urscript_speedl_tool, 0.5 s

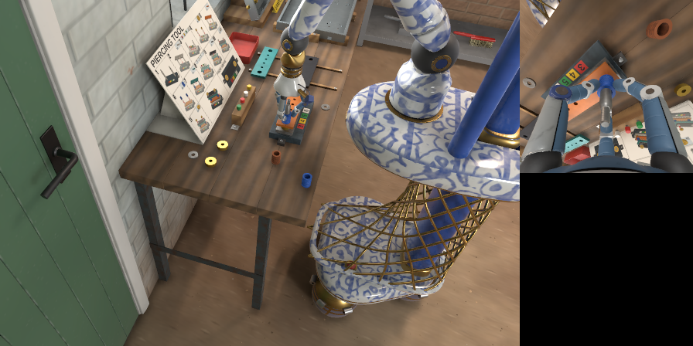R 125 892 1022, 1 100 -1, -100 1 -6, 22, tips 0 -19 147, 17 10 146, -16 9 147. Base. Camera 1745, 4 75 66, 100 -5 0

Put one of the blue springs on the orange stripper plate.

speedl(in_tool([0.001, -0.002, -0.027, 0.00, 0.00, 0.00]), a=5)
rq_move(190)
set_thumb([0.000, -0.017, 0.001])
set_index([0.014, 0.009, 0.001])
set_middle([-0.017, 0.008, 0.001])
set_base([0.000, 0.000, 0.000])
